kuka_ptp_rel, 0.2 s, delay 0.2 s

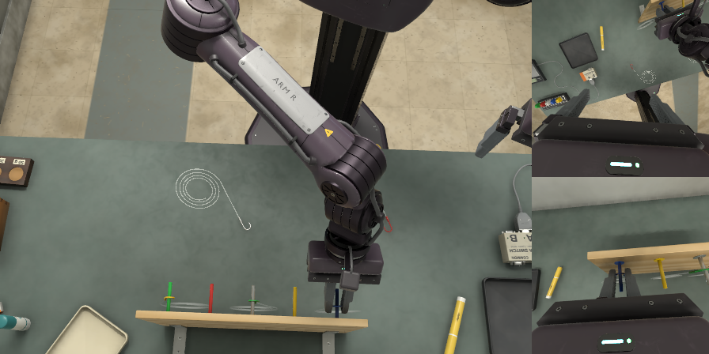R joints 93 -15 -106 62 -56 -20 142, 579 205 200, 54 22 -81, 39 -92 1, 16. L joints 7 141 15 117 -80 55 127, 359 336 468, 0 0 -100, 0 -100 0, 110. Torso joints 795. Camera 700 132 1028, -31 -15 -94, -43 90 0

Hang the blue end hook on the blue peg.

R: GRIP(35.6)
